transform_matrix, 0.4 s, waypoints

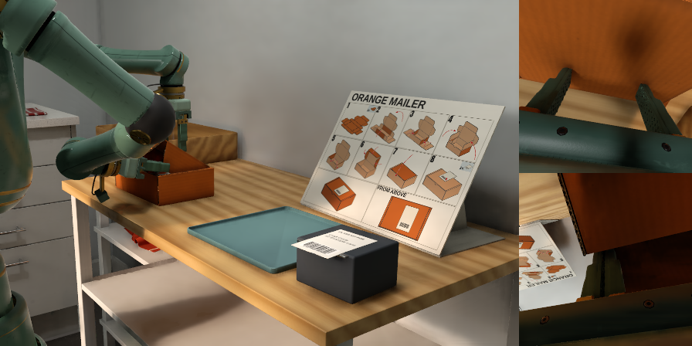R 452 -17 91, 98 1 -21, -1 100 3, 2. L 542 99 118, 0 0 -100, -3 100 0, 80. Base. Camera -161 -1230 375, 58 79 -22, 80 -59 0
right matrix: -0.211 -0.008 0.977 0.452 0.028 1.000 0.015 -0.017 -0.977 0.030 -0.211 0.091; gripper: 0.002
left matrix: -0.999 -0.034 -0.003 0.542 -0.034 0.999 -0.003 0.099 0.003 -0.003 -1.000 0.118; gripper: 0.080
base: 0.000 0.000 0.000

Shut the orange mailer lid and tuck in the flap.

right matrix: -0.222 -0.009 0.975 0.453 0.025 1.000 0.015 -0.017 -0.975 0.027 -0.222 0.089; gripper: 0.014
left matrix: -0.999 -0.035 0.001 0.541 -0.035 0.999 -0.005 0.099 -0.001 -0.005 -1.000 0.115
